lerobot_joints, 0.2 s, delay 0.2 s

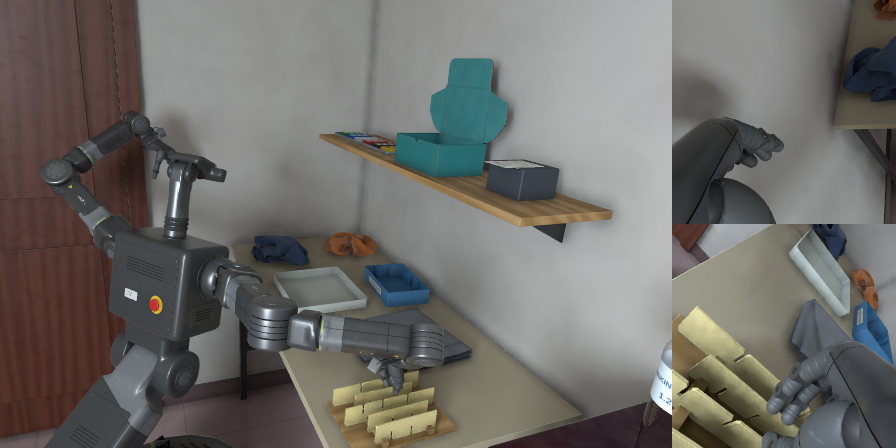R joints 85 130 -84 65 145 -101 -118, 81 -679 892, 20 -2 -98, 58 81 10, 12, tips 15 33 125, 24 61 125, 6 60 126, -10 40 66, -21 39 60. L joints 22 120 27 93 117 -85 16, 407 418 1164, 0 0 -100, -100 0 0, 96, tips 15 12 123, 21 -106 124, 4 -106 125, -13 -107 122, -28 -104 102. Torso joints 153. Base. Camera -795 -1004 1566, 83 47 -31, 51 -86 5
{"right_j1.pos": 84.9, "right_j2.pos": 130.2, "right_j3.pos": -83.7, "right_j4.pos": 64.8, "right_j5.pos": 145.2, "right_j6.pos": -101.1, "right_j7.pos": -118.4, "right_grip.pos": 13, "right_thumb_x.pos": 15.2, "right_thumb_y.pos": 33.3, "right_thumb_z.pos": 124.7, "right_index_x.pos": 23.7, "right_index_y.pos": 60.8, "right_index_z.pos": 125.5, "right_middle_x.pos": 6.1, "right_middle_y.pos": 59.9, "right_middle_z.pos": 125.5, "right_ring_x.pos": -10.0, "right_ring_y.pos": 40.1, "right_ring_z.pos": 66.0, "right_little_x.pos": -21.2, "right_little_y.pos": 39.1, "right_little_z.pos": 59.6, "left_j1.pos": 21.8, "left_j2.pos": 120.2, "left_j3.pos": 27.3, "left_j4.pos": 93.1, "left_j5.pos": 116.6, "left_j6.pos": -85.2, "left_j7.pos": 16.2, "left_grip.pos": 100, "left_thumb_x.pos": 15.0, "left_thumb_y.pos": 12.0, "left_thumb_z.pos": 123.1, "left_index_x.pos": 21.1, "left_index_y.pos": -105.7, "left_index_z.pos": 124.2, "left_middle_x.pos": 4.0, "left_middle_y.pos": -106.2, "left_middle_z.pos": 125.3, "left_ring_x.pos": -12.6, "left_ring_y.pos": -106.9, "left_ring_z.pos": 121.5, "left_little_x.pos": -28.2, "left_little_y.pos": -104.4, "left_little_z.pos": 102.2, "t1.pos": 152.5, "forward.pos": 0.0, "left.pos": 0.0, "turn_left.pos": 0.0}

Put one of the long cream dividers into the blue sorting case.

{"right_j1.pos": 85.9, "right_j2.pos": 130.2, "right_j3.pos": -85.1, "right_j4.pos": 65.4, "right_j5.pos": 144.8, "right_j6.pos": -100.2, "right_j7.pos": -118.8, "right_grip.pos": 12, "right_thumb_x.pos": 15.3, "right_thumb_y.pos": 33.3, "right_thumb_z.pos": 124.7, "right_index_x.pos": 23.8, "right_index_y.pos": 60.7, "right_index_z.pos": 125.1, "right_middle_x.pos": 6.0, "right_middle_y.pos": 60.1, "right_middle_z.pos": 125.6, "right_ring_x.pos": -9.5, "right_ring_y.pos": 40.1, "right_ring_z.pos": 65.9, "right_little_x.pos": -21.7, "right_little_y.pos": 39.1, "right_little_z.pos": 59.7, "left_j1.pos": 21.8, "left_j2.pos": 120.2, "left_j3.pos": 27.2, "left_j4.pos": 93.1, "left_j5.pos": 116.6, "left_j6.pos": -85.2, "left_j7.pos": 16.2, "left_grip.pos": 100, "left_thumb_x.pos": 15.0, "left_thumb_y.pos": 12.0, "left_thumb_z.pos": 123.1, "left_index_x.pos": 21.1, "left_index_y.pos": -105.7, "left_index_z.pos": 124.2, "left_middle_x.pos": 4.0, "left_middle_y.pos": -106.2, "left_middle_z.pos": 125.3, "left_ring_x.pos": -12.6, "left_ring_y.pos": -106.9, "left_ring_z.pos": 121.5, "left_little_x.pos": -28.2, "left_little_y.pos": -104.4, "left_little_z.pos": 102.2, "t1.pos": 152.6, "forward.pos": -0.1, "left.pos": -0.2, "turn_left.pos": 0.0}
